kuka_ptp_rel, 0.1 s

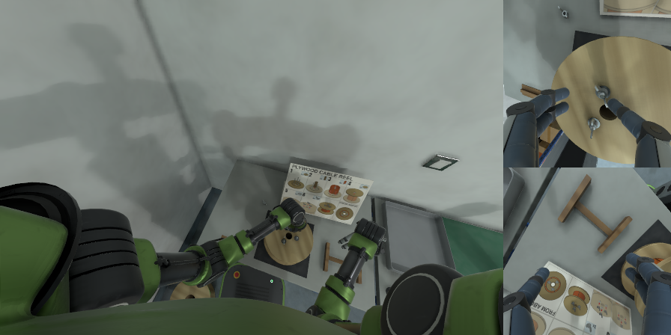R joints 32 -17 113 -18 -60 -152, 352 -422 188, 0 0 -100, -56 83 0, 112, tips 0 -65 145, 12 64 147, -12 64 147. L joints -49 8 83 17 -74 134, 362 -113 149, 2 28 -96, -6 -96 -28, 56, tips 0 39 146, 12 -34 146, -12 -34 146. Torso joints 842. Base. Camera 103 9 1033, 55 9 -83, 15 -99 0

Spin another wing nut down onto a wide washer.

R: GRIP(112.2)
L: PTP_REL {A1 0.15, A2 -0.32, A3 0.36, A4 0.04, A5 -0.08, A6 -0.13}
